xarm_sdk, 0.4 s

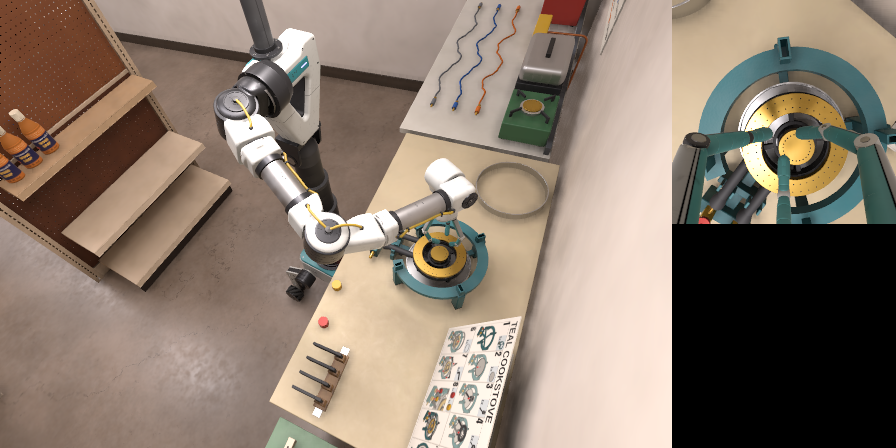R 531 -16 144, 10 2 -99, 21 -98 0, 33, tips 0 -23 199, 20 11 198, -20 11 199. Base. Camera 724 -667 1222, -41 41 -82, 83 54 -14
arm.set_servo_cartesian([531.5, -15.6, 144.2, 179.9, -5.8, 12.1])
arm.set_gripper_position(161)
arm.move_thumb(0.0, -22.5, 198.8)
arm.move_index(20.1, 11.5, 198.4)
arm.move_middle(-20.2, 11.5, 198.8)
base.move(0.0, 0.0, 0.0)

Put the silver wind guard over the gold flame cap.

arm.set_servo_cartesian([531.9, 30.1, 148.5, 178.6, -13.7, 30.5])
arm.set_gripper_position(0)
arm.move_thumb(0.0, -10.9, 196.6)
arm.move_index(6.2, 3.8, 195.0)
arm.move_middle(-6.2, 3.7, 195.3)
base.move(0.1, 0.0, 0.0)
